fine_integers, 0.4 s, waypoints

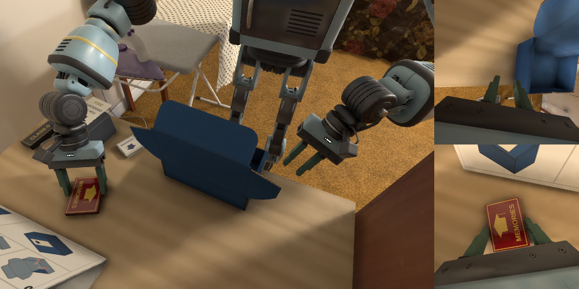R 669 -337 18, 42 21 -88, 42 -91 -1, 75. L 466 133 92, 31 -38 -87, -19 -92 34, 30. Base. Camera 838 43 565, -60 -17 -78, -33 94 4
66937,-33679,1822,-28733,-6229,-7173,7460,46592,13294,9211,27154,-1880,4937,2965,0,0,0

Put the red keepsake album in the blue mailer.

66648,-33632,4225,-28694,-6471,-6972,6449,46579,13291,9210,27153,-1880,4939,2965,-13,-6,-3
